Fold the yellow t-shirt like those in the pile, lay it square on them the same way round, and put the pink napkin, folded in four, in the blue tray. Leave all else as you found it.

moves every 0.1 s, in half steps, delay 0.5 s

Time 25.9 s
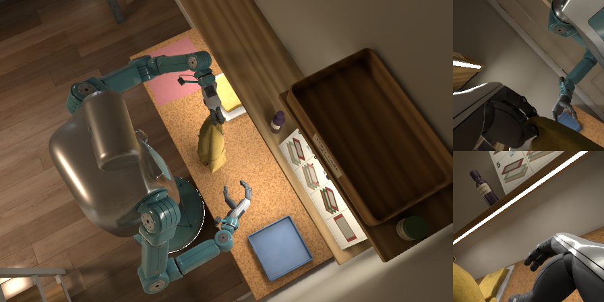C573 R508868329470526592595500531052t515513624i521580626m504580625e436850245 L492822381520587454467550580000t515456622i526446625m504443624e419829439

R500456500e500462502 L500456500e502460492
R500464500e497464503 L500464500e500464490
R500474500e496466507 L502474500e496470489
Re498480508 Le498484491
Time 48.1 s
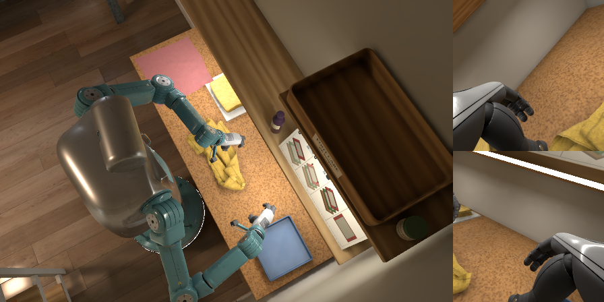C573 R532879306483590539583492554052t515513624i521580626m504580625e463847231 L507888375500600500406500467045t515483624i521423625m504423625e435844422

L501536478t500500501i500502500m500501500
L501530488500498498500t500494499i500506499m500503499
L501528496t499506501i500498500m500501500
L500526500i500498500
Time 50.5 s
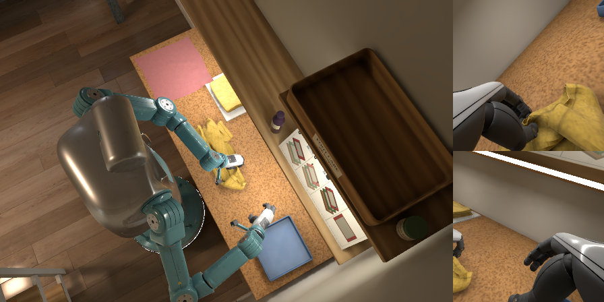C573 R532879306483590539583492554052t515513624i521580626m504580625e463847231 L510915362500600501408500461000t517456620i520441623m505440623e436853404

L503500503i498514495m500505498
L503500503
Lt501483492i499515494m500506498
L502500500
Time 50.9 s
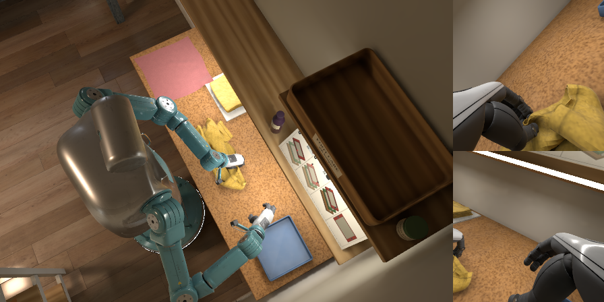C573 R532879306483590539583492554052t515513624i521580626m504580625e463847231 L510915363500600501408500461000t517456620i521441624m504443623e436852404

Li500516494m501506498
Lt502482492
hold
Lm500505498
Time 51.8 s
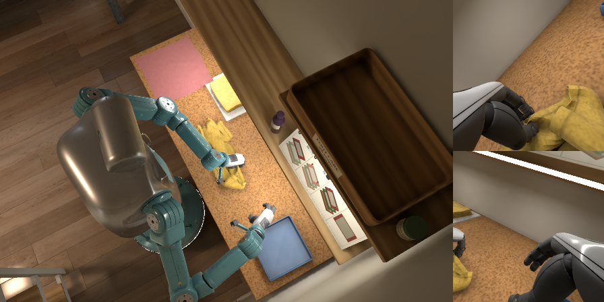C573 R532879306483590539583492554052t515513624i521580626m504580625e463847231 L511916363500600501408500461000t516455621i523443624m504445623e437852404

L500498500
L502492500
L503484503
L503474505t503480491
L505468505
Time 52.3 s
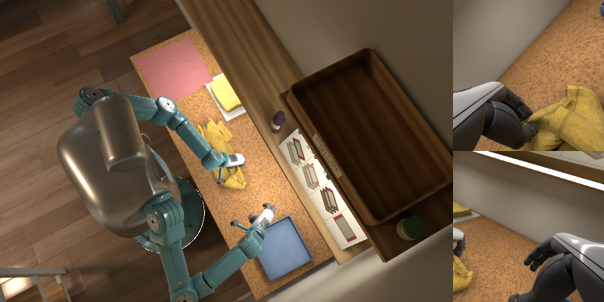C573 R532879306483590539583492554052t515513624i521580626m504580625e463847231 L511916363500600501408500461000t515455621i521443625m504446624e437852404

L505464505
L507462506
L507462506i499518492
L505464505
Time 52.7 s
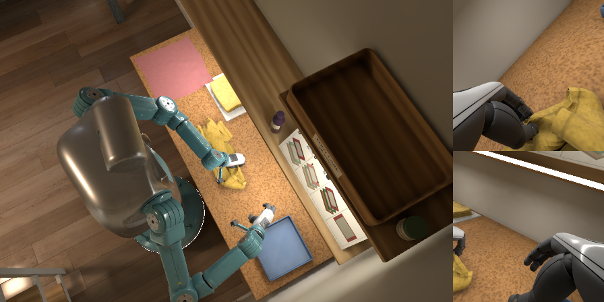C573 R532879306483590539583492554052t515513624i521580626m504580625e463847231 L512914363500600501408500461000t516455621i521443625m504446624e437852404

L503470503
L503478503
hold
L502496502
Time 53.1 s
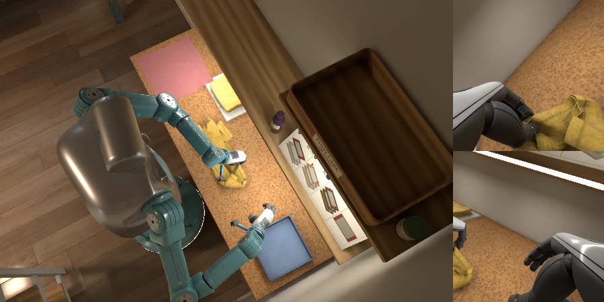C573 R532879306483590539583492554052t515513624i521580626m504580625e463847231 L513906364500600501408500461000t516455622i521443625m504446624e438849407

hold
L500500500
hold
hold
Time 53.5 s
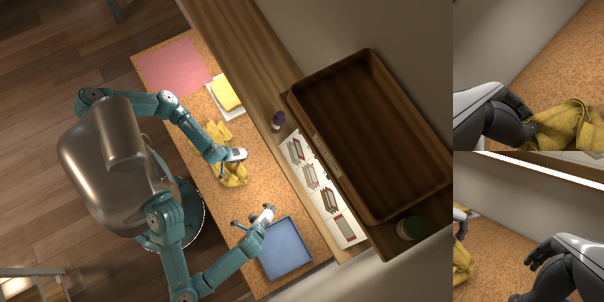C573 R532879306483590539583492554052t515513624i521580626m504580625e463847231 L514900365500600501408500461000t515455622i520443625m504446624e439847408

L500498500
R498500502502500500500 L497488505500500498500
R497500505 L493476511501502496500e499490524
R494500507503498503500 L488464516502502492500
R494500509505498505500 L485456519504502491500
R494500509507498506500 L483450523505504489500
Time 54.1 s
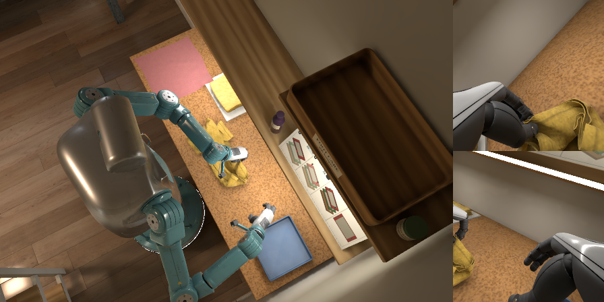C573 R532879306483590539583492554052t515513624i521580626m504580625e463847231 L514900365500600501408500461000t515455622i520443625m504446624e439847408

R492500510507498504500 L482444525505504489500
R491502512509496504500 L482440527505504489500
R491502514509496506500 L482440525505504489500e491478539
R491502514509496506500 L483442523505502487500e494478538
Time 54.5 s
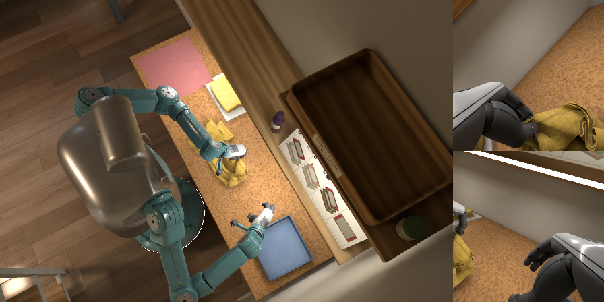C573 R531879307482589541583492555052t515513624i521580626m504580625e463848231 L512894368504600502408504462000t515455622i520443625m504446624e439846412

R490500516509496506500 L483446523505502489500
R490500516509496506500 L483450521505502489500
R491500514509496506500 L484450519505502489500
R489502514510496508500 L484450517505502487500
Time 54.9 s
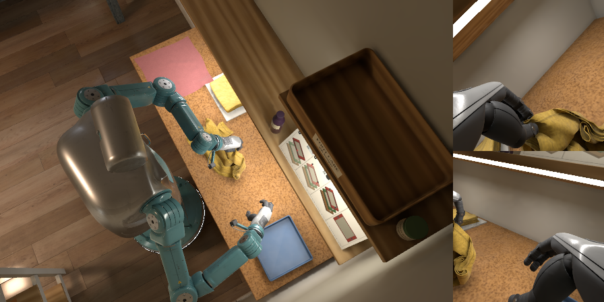C573 R530879309478586546582491556052t515513624i521580626m504580625e462849232 L508882373513599505407514465000t515455622i520443625m504446624e436844421

R489502514510498508500 L484450519505502485500
R491502514509498506500 L484450519505502485500e492478527
R491500514509496504500 L484448519505502487500
R491500514507496506500 L484450517505502487500
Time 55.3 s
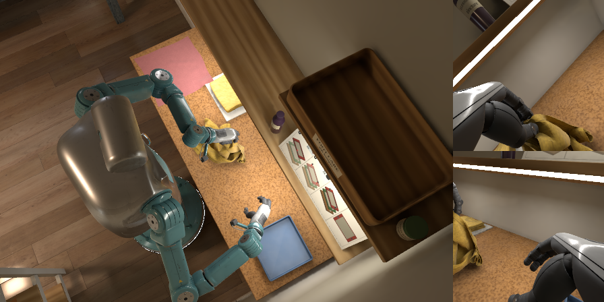C573 R527878313472582550581492558052t515513624i521580626m504580625e463850233 L505871378522597508408523467000t515455622i520443625m504446624e434840428

R491502512507496506500 L484454515505502487500
R492502510507498506500 L486458515505502489500
R494502509505498503500 L489462512504500491500
R494500509505498503500 L490470510504500491500
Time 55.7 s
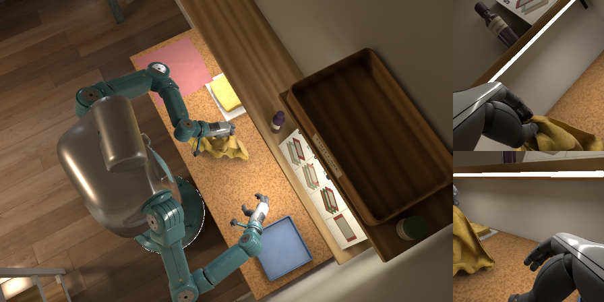C573 R525879316467577555580492559052t515513624i521580626m504580625e463852235 L502860382532594511411534470000t515455622i520443625m504446624e432837434

R496500507 L492478507502500492500
R497500503 L495488505
hold
hold
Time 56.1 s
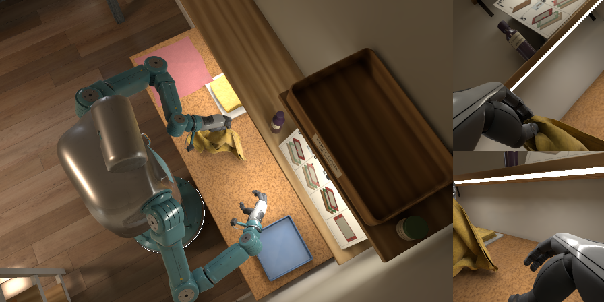C573 R523879319463572558579492561052t515513624i521580626m504580625e463853236 L499850385541590513414543472000t515455622i520443625m504446624e430833438

hold
hold
hold
hold
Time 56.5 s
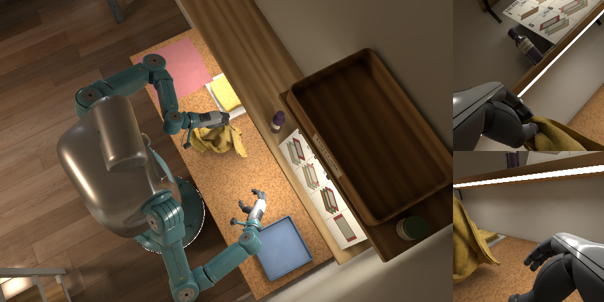C573 R522879320462571559579491561052t515513624i521580626m504580625e463854237 L498846387544588514416547473000t515455622i520443625m504446624e429832440

hold
hold
hold
hold
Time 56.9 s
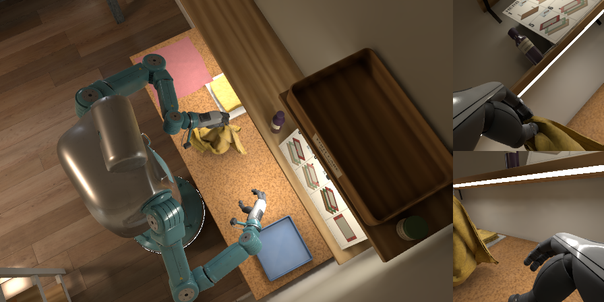C573 R522879320462571559579491561052t515513624i521580626m504580625e462854237 L498846387544588515416547473000t515455622i520443625m504446624e429832440

hold
hold
hold
hold
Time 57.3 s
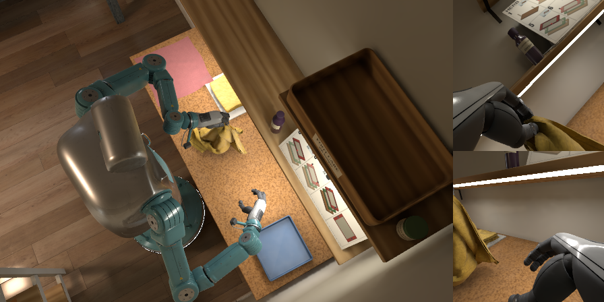C573 R522879320462571559579491561052t515513624i521580626m504580625e462854237 L498846387544588515416547473000t515455622i520443625m504446624e429832440

hold
hold
hold
hold
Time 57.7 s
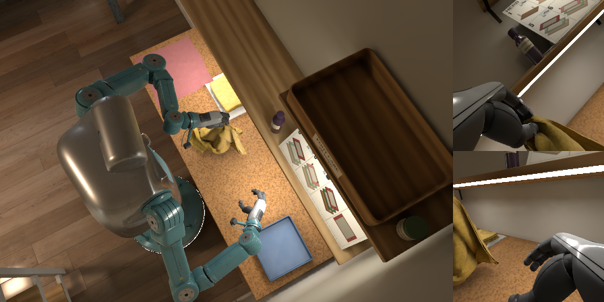C573 R522879320462571559579491561052t515513624i521580626m504580625e462854237 L498846387544588514416547473000t515455622i520443625m504446624e429832440

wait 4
R502504511502498502500t500501500
R503510523502496502500i500499500
R506514536503494503500
R507518544503494503500
R507520553503492503500m500499500
R508524557503490503500m500500501
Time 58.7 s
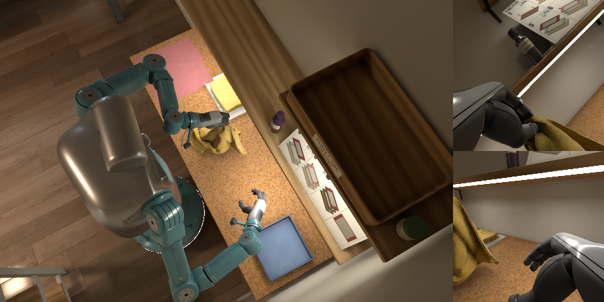C573 R522879320462571559579491561052t515513624i521580626m504580625e462854237 L498846387544588515416547473000t515455622i520443625m504446624e429832440

R508526563505490505500m500499500
R510528568505490505500m499500500
R509528570505490505500t500501500m500499500
R509528570505490503500
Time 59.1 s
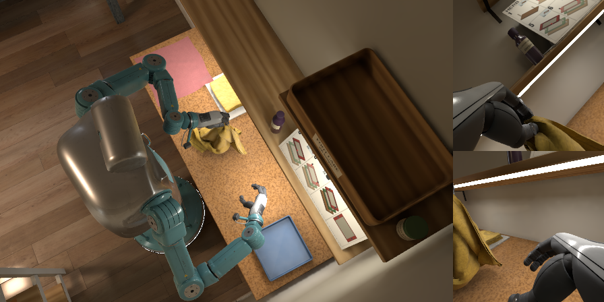C573 R523881327458569559576492564051t515514624i521580626m504580625e467856240 L498846387544588515416547473000t515455622i520443625m504446624e429832440

R509528570505490503500
R512526568503490503500
R510526566503490505500t500504500i500497500m500498500
R509524561503492505500t500501500i500499500m500499500
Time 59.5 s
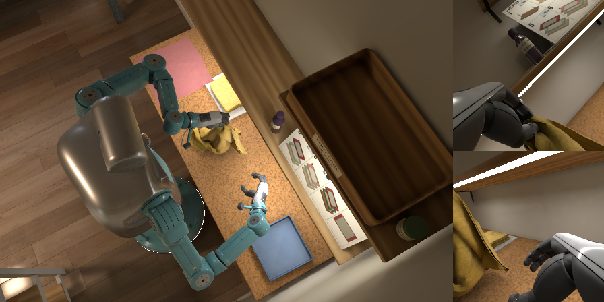C573 R524887340451565558572492569051t515514624i521579626m504580625e476861249 L498846387544588515416547473000t515455622i520443625m504446624e429832440

R506522555503492503500t500504500i500497500m500498500
R506520548503492503500t500499500i500500499m500499500
R506516538503494503500
R506512530i500501500
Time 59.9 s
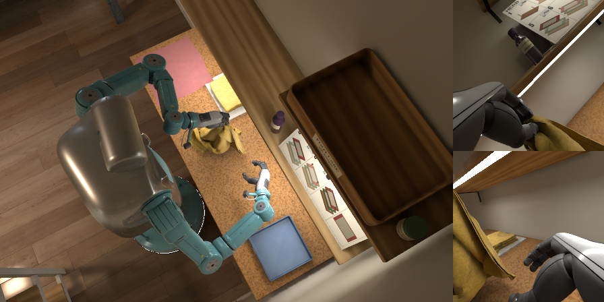C573 R526892355445561556566492574050t515514624i521579626m504579625e483866263 L498846387544588515416547473000t515455622i520443625m504446624e429832440

R503506515m500501500
R501502504500500500500
hold
hold
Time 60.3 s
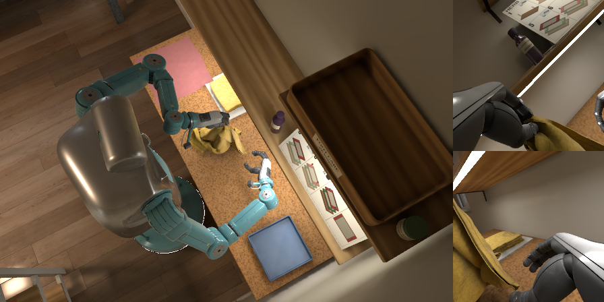C573 R527897367439558554561492579045t516517624i521577625m504577625e488868276 L498846387544588515416547473000t515455622i520443625m504446624e429832440

R495504505t500501500m500499500
R490510510i500499500
R482516515
R480520516
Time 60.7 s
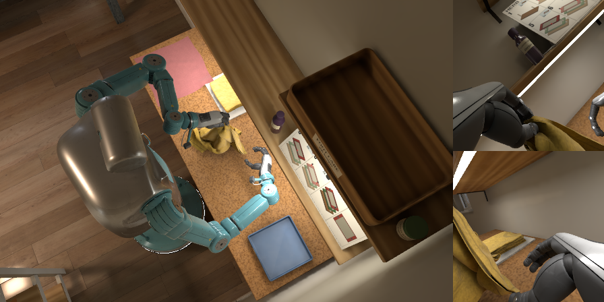C573 R528899370438557553560492579047t515516624i521578625m504578625e489868280 L498846387544588515416547473000t515455622i520443625m504446624e429832440

R477522520
R477522521
R477522521t500501500i500499500
R479520520t499500500
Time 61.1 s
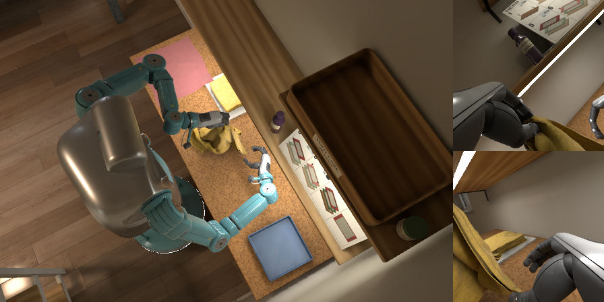C573 R526900372438557553560491579046t515516624i521578625m504577625e489868281 L498846387544588515416547473000t515455622i520443625m504446624e429832440

R482518516t500504500i500497500m500498500
R487514511t500501500i500499500m500499500
hold
R498502502i500501500
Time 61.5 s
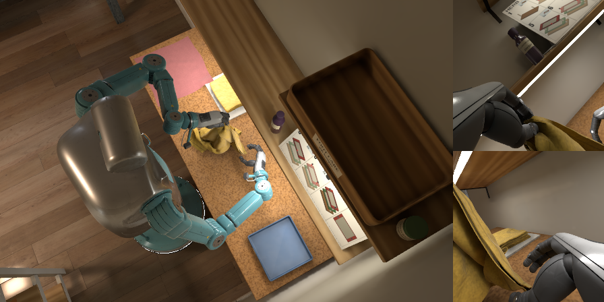C573 R522905376438557553560492579046t515516624i521577625m504577625e486870283 L498846387544588515416547473000t515455622i520443625m504446624e429832440

hold
Rt500501500i500499500m500499500
Rt500506499i500495499m500498499
Rt500502500i500498500m500498500
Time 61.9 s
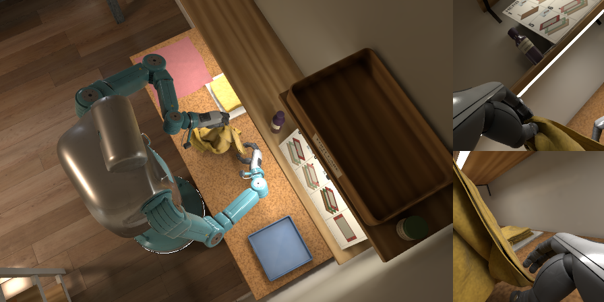C573 R518908379438557553560492579042t515518624i521575625m504576625e484871286 L498846387544588515416547473000t515455622i520443625m504446624e429832440

Rt500505500i500497500m500498500
Rt501510498i500494499m500496499
Rt500501500i500499500m500499500
Rt500506499i500495499m500497499
Rt499495501i500502501m500501501
Rt500504500i500497500m500499500
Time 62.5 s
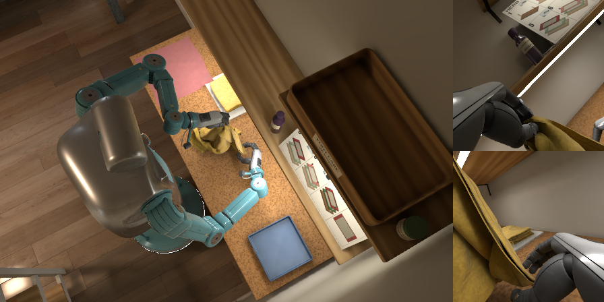C573 R518908379438557553560492579038t515521624i521573625m504574625e483871286 L498846387544588514416547473000t515455622i520443625m504446624e429832440

Rt501510498i500493499m500496500
Rt502520494i500487496m500493498
Rt502523492i500485495m500491497
Rt501518493i500488496m500492497
Rt501511496i500492498m500494499
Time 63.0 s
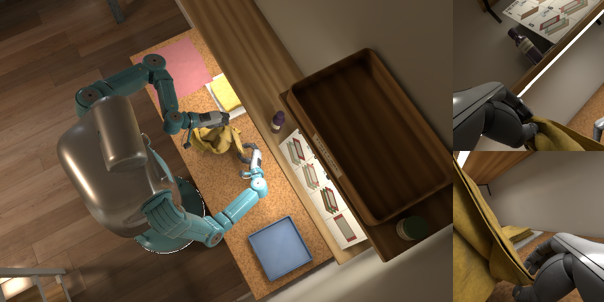C573 R518908379438557553560492579029t516526623i521569625m504571625e483871286 L498846387544588515416547473000t515455622i520443625m504446624e429832440

Rt501510497i499491498m500496500
Rt501511496i499490497m500496500
Rt501512495i499488496m500496499
Rt502513494i499486495m500495499
